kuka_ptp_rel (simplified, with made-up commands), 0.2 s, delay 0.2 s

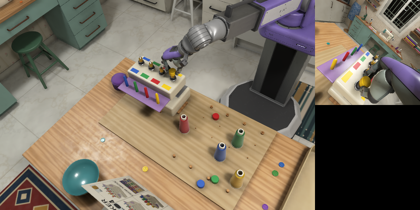R joints 11 102 147 -33 -87 67, 703 -227 258, 1 1 -100, 17 -99 -1, 24, tips 15 26 122, 24 65 123, 6 66 122, -8 28 66, -17 31 58. Torso joints 693. Base. Camera 1230 267 1037, -37 -45 -81, -65 75 -11

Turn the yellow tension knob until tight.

PTP_REL {A1 0.30, A2 -0.28, A3 24.2, A4 1.00, A5 -7.10, A6 10.90}
GRIP(22.3)
SET_thumb({thumb_x -2.6, thumb_y -9.2, thumb_z 2.1})
SET_index({index_x 1.1, index_y 7.0, index_z 1.0})
SET_middle({middle_x 0.0, middle_y 4.8, middle_z 1.0})
SET_ring({ring_x 0.0, ring_y 0.0, ring_z 2.4})
SET_little({little_x -0.1, little_y -0.7, little_z 1.5})
